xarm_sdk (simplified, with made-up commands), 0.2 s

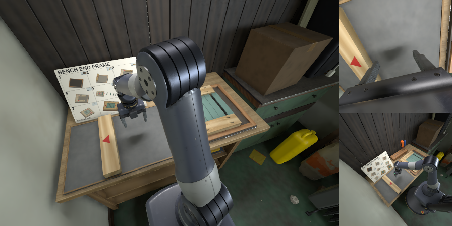R 482 130 119, 0 0 -100, 2 -100 0, 87. Base. Head -20 49. Camera 14 127 680, 62 -23 -75, -35 -94 0
arm.set_servo_cartesian([481.9, 130.3, 118.7, 180.0, 0.0, 1.0])
arm.set_gripper_position(674)
base.move(0.0, 0.0, 0.0)
head.move(-20.3, 48.7)

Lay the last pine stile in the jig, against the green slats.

arm.set_servo_cartesian([480.2, 194.1, 115.5, 180.4, 0.0, 1.0])
base.move(0.0, 0.1, 0.0)
head.move(-20.2, 48.6)
